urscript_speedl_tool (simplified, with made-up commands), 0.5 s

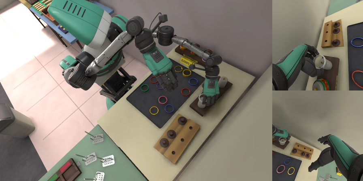R 11 513 355, 0 100 0, 62 0 -79, 96, tips 15 -12 123, 21 106 124, 4 106 125, -13 107 122, -28 104 102. L 227 853 414, -2 100 0, 16 0 99, 53, tips 14 -12 124, 21 -80 125, 4 -80 125, -13 -75 122, -28 -91 109. Base. Camera 985, -17 85 50, 98 20 0

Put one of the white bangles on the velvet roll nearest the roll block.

right: speedl(in_tool([0.000, 0.000, 0.000, 0.00, 0.00, 0.00]), a=5)
right: rq_move(0)
right: set_thumb([0.000, 0.000, 0.000])
right: set_index([0.000, 0.000, 0.000])
right: set_middle([0.000, 0.000, 0.000])
right: set_ring([0.000, 0.000, 0.000])
right: set_little([0.000, 0.000, 0.000])
left: speedl(in_tool([-0.001, 0.000, 0.012, 0.00, -0.01, -0.01]), a=5)
left: rq_move(152)
left: set_thumb([0.000, 0.000, 0.000])
left: set_index([0.000, 0.000, 0.000])
left: set_middle([0.000, 0.000, 0.000])
left: set_ring([0.000, 0.000, 0.000])
left: set_little([0.000, 0.000, 0.000])
set_base([0.000, 0.000, 0.000])
